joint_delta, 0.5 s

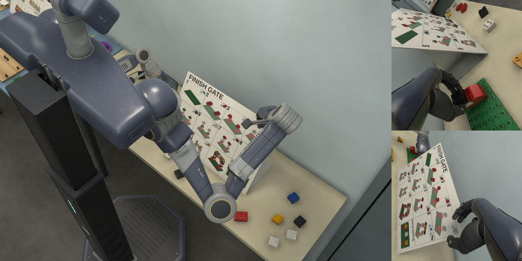R joints 84 49 -55 102 78 -100 -48, 394 -362 289, 3 -2 -100, 65 76 0, 36, tips 15 22 124, 24 73 125, 6 74 125, -10 40 65, -21 39 59. L joints 66 13 -74 89 49 -78 -86, 410 117 61, 18 0 -98, -4 100 -1, 27, tips 15 -25 125, 24 -67 125, 6 -67 124, -10 -43 56, -22 -42 51. Torso joints 683. Base. Camera -324 -727 1328, 44 41 -80, 68 -73 -1

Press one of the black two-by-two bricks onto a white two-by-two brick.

R615421488434373592429504t500496500i500501500m500500500r500500500l500500500 L491512505524505480525517t500508500i500491500m500491501r500501504l501502502 B500500500
